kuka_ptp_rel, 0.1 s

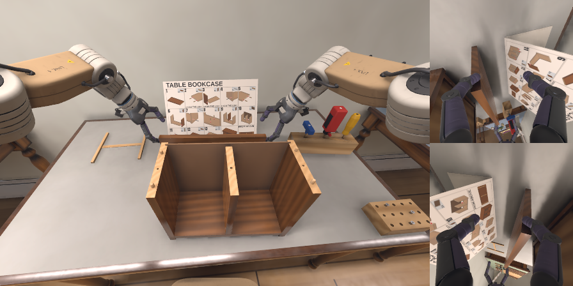R joints 101 11 -124 37 -47 40 -50, 616 -196 169, 24 36 -90, -96 -3 -27, 79, tips 0 -49 146, 0 47 146. L joints 100 14 -118 40 -53 35 -55, 611 211 169, 25 -35 -90, 96 -1 27, 79, tips 0 49 146, 0 -47 146. Torso joints 494. Base. Head 0 44. Camera 107 0 587, 72 0 -70, 0 -100 0

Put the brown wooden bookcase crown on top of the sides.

R: PTP_REL {A1 -0.12, A2 -0.28, A3 -0.40, A4 -0.60, A5 0.21, A6 0.50, A7 0.05}
R: GRIP(74.9)
L: PTP_REL {A1 -0.14, A2 -0.47, A3 -0.46, A4 -0.93, A5 0.13, A6 0.74, A7 0.00}
L: GRIP(75.7)
